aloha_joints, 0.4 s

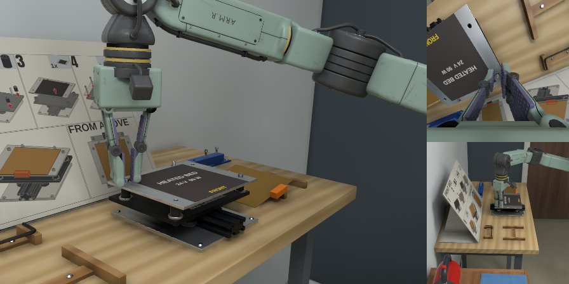R joints -41 105 -85 58 -80 102 -90, 433 608 85, 0 1 -100, -19 98 1, 13. Torso joints 585. Base. Camera -159 628 259, 95 -24 -21, -23 -97 5
[-0.721, 1.831, -1.480, 1.005, -1.398, 1.778, -1.579, 0.10, 0.585, 0.000, 0.000, 0.000]

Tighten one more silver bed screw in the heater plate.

[-0.711, 1.817, -1.455, 1.018, -1.419, 1.795, -2.311, 0.00, 0.585, 0.000, 0.000, 0.000]
